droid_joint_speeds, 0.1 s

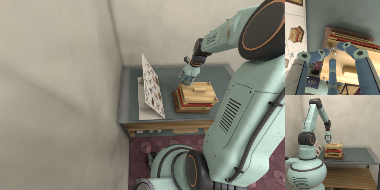R joints 13 24 104 1 48 96, 475 -109 204, 1 0 -100, -34 -94 0, 26, tips 0 -17 146, 28 3 149, -17 10 146. Torso joints 319. Base. Camera 38 206 737, 54 -3 -84, -5 -100 0

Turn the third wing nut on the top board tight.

[-0.03, -0.11, -0.25, -0.02, 0.40, -0.19, 0.82, 0.000, 0.000, 0.000, -0.038, 0.016, -0.010, 0.000, 0.000, 0.000, 0.000, 0.000, 0.000, 0.00]
